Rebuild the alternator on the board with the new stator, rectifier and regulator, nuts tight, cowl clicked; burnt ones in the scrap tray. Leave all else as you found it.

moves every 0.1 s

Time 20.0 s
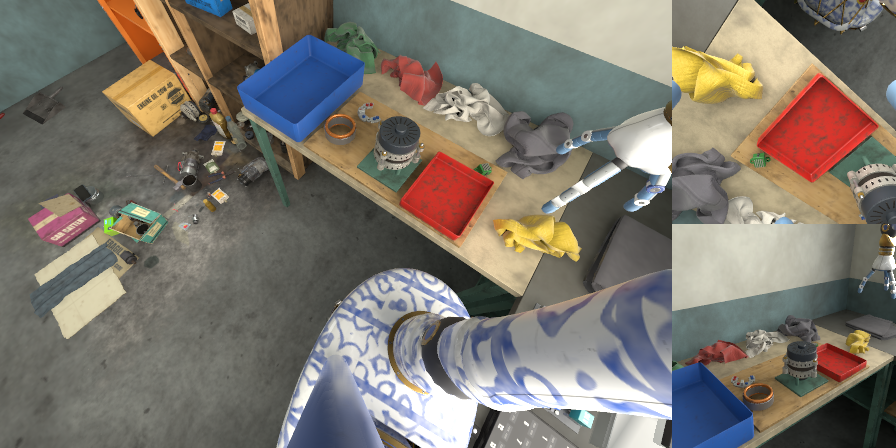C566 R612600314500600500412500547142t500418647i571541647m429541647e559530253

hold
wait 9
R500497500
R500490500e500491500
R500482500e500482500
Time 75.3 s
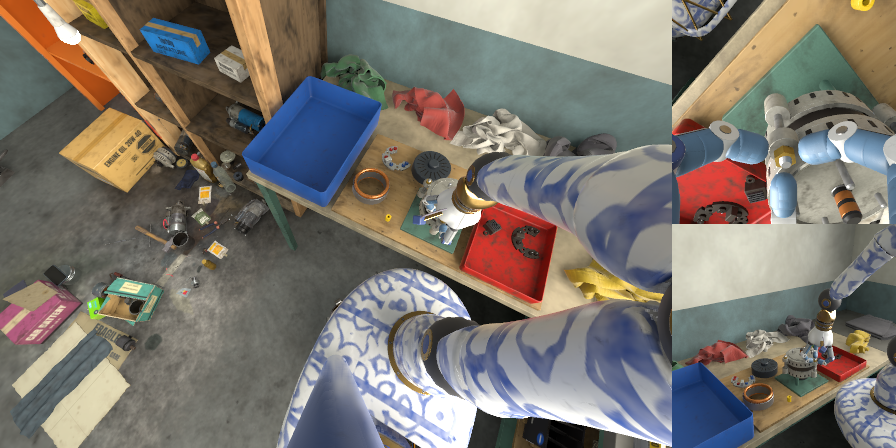C566 R570647318509598516530482593023t500480633i517509632m483510633e552529250

R500496500506559510500
R500495500506560510500
R500497500506560510500
R500500500506559510500t500504500i497498500m504498500
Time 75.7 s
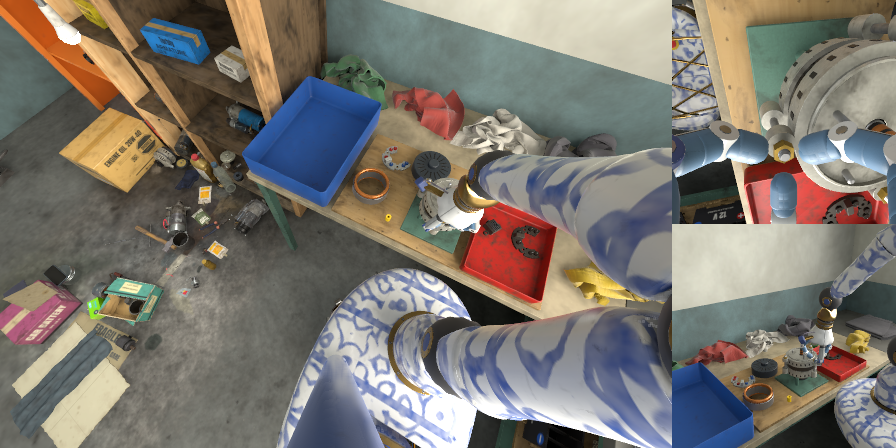C566 R570645318509598517593485535023t500480633i517509632m483510633e552529249

R500503500506559510500t500505500i496498500m505498500
R500504500505560510500t500505500i496498500m505497500
R500503500505560510500t500505500i496498500m505497500
R500501500506559510500t500504500i496498500m505497500
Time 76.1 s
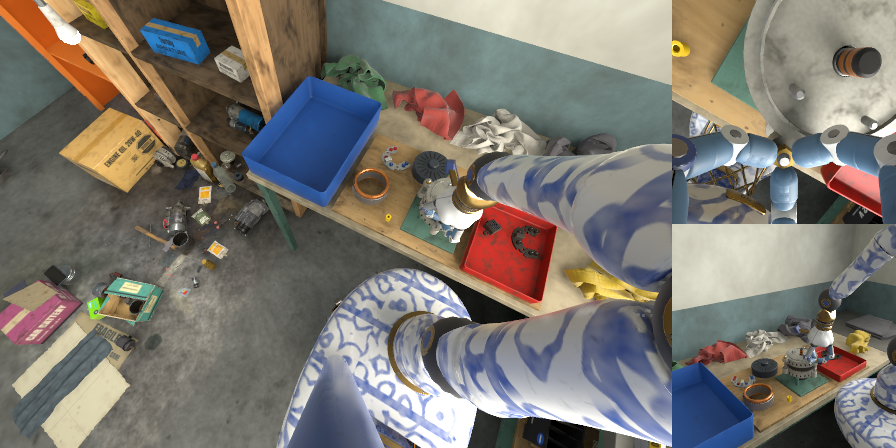C566 R570647318509598516587500450011t500487633i512507633m489507633e552529250

R500500500506559510500t500499500i496498500m505497500
R501500500505545508500t500501499i498499499m502498498
R500500500500502500500t500506496i493496495m507496494
R500500500496461493500t500510493i489494491m512493489
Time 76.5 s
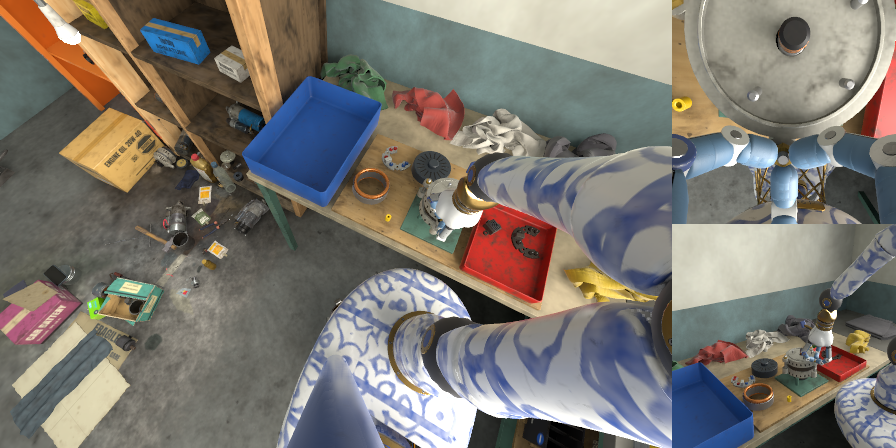C566 R570646318509598517566506426009t500487633i511507633m490506633e551529250

R500500501494442491500t500511492i487492489m514491487
R500500500494439491500t500511493
R500500500494440490500
R500500500494440490500
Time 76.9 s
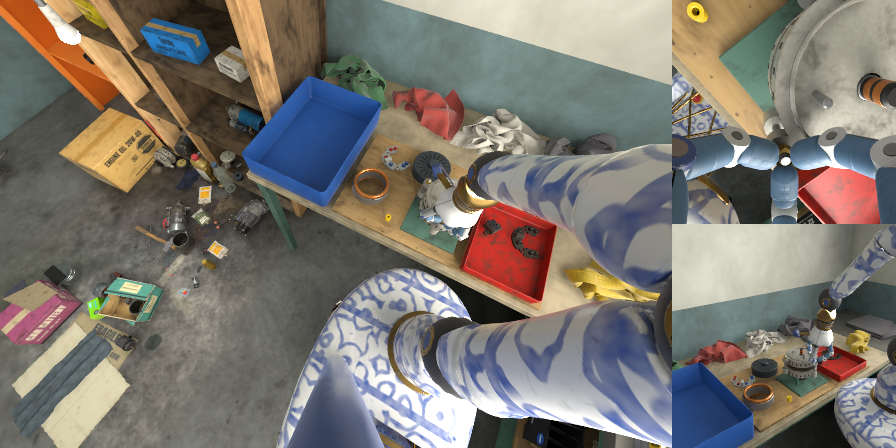C566 R570646318509598516599490504009t500487632i511507633m490506633e552529250

R500500500494439491500
R500501500494439491500
R501501500495440491500
R500501500495440491500
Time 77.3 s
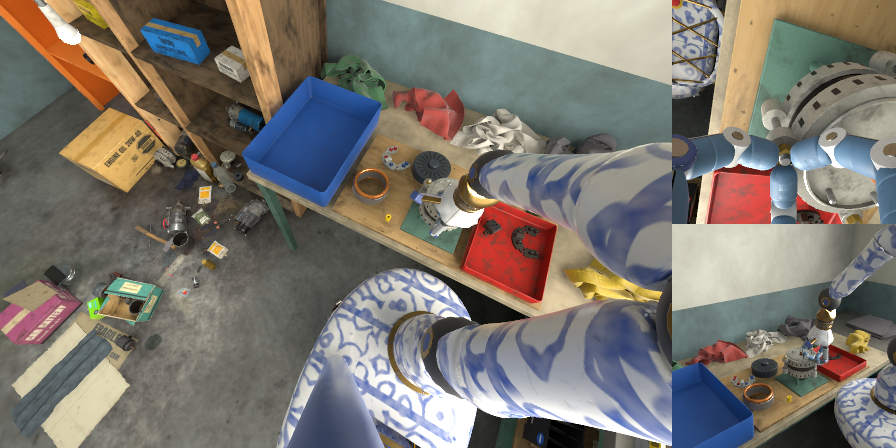C566 R570646318508598516558483579009t500488632i510508633m489506633e552529250

R500501500494439491500
R500501500494439491500t500509494i488489488
R500501500495439491500
R500501499495440491500
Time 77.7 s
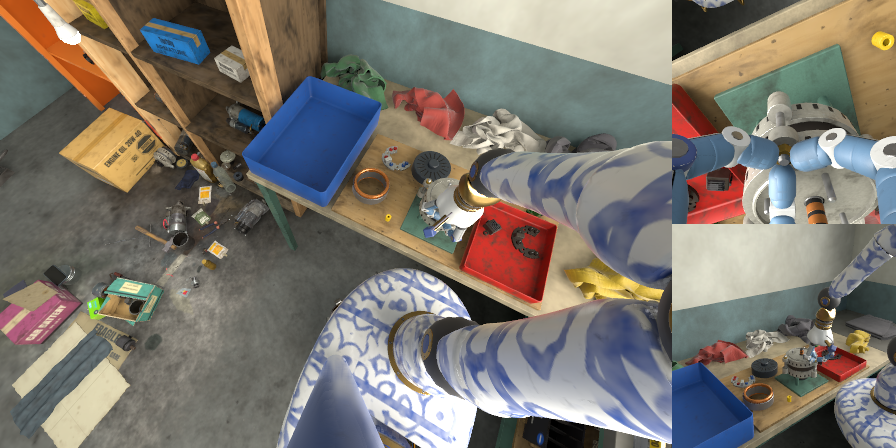C566 R570646318508599515473487595009t500487632i510508632m489505633e553529250

R500501499495440491500
R501501499495439491500i489489490m516493487
R501501499495439491500
R501501499495439491500
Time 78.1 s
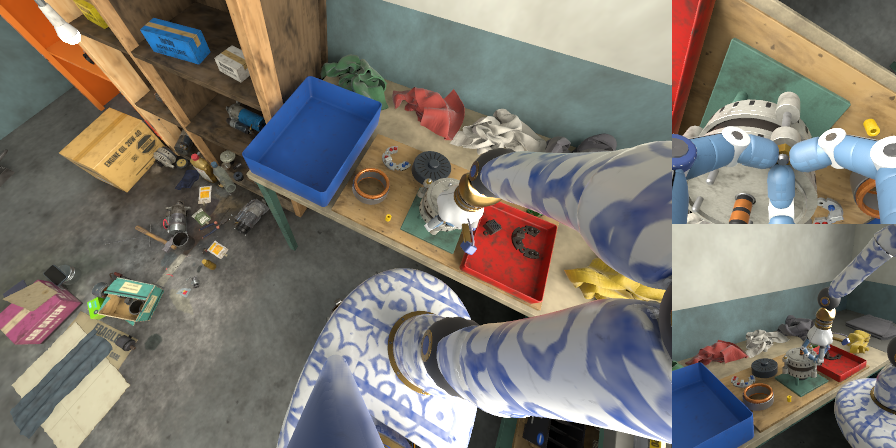C566 R570646318507599515408501539009t500487633i510507631m488504633e553529250

R501501499495440491500
R501501499495440491500
R501501499495439491500t500510493i490489491m517495487
R501501500495439491500t500507496i493493494m511497492
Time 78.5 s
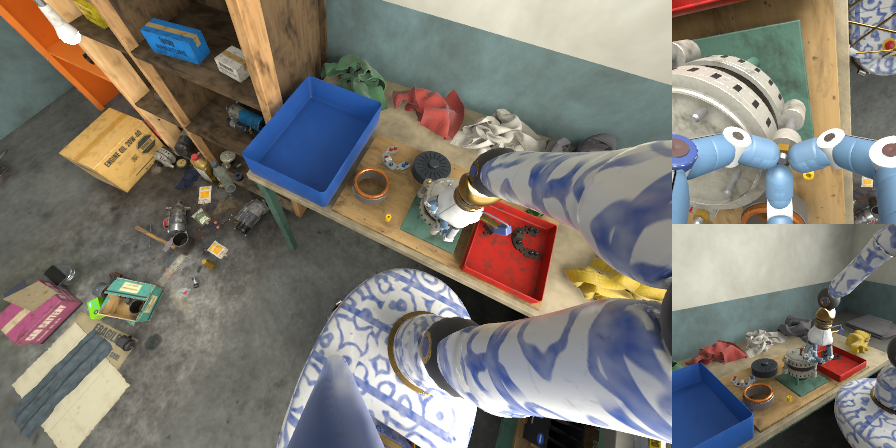C566 R570646318507599515413513453008t500488632i509507631m489503632e553529250

R501501500495440491500t500501499i499499499m503500499
R501501500495447492500t500499500i501501500m499501501
R501501500497468496500t500498500i502501500m498502501
Rt500497500i502502500m497502501
